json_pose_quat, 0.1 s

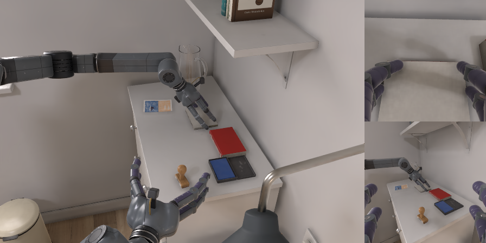R 606 -222 262, 47 88 -7, 88 -47 -4, 151, tips 22 -87 176, 22 87 176, -22 87 176, -22 -87 176. L 876 348 29, 58 0 -82, -1 -100 0, 88, tips 22 61 180, 22 -46 179, -22 -81 175, -22 80 175. Camera 495 -802 867, 19 78 -59, 97 -24 0
{"right": {"position": [0.606, -0.222, 0.262], "rotation": [0.363, -0.633, -0.366, -0.577], "gripper": 0.151, "thumb": [0.022, -0.087, 0.176], "index": [0.022, 0.087, 0.176], "middle": [-0.022, 0.087, 0.176], "ring": [-0.022, -0.087, 0.176]}, "left": {"position": [0.876, 0.348, 0.029], "rotation": [0.001, 0.953, -0.002, 0.302], "gripper": 0.088, "thumb": [0.022, 0.061, 0.180], "index": [0.022, -0.046, 0.179], "middle": [-0.022, -0.081, 0.175], "ring": [-0.022, 0.080, 0.175]}}

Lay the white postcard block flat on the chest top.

{"right": {"position": [0.606, -0.221, 0.262]}, "left": {"position": [0.876, 0.349, 0.025], "gripper": 0.130, "thumb": [0.022, 0.075, 0.176], "index": [0.022, -0.075, 0.176], "middle": [-0.022, -0.072, 0.176], "ring": [-0.022, 0.071, 0.175]}}
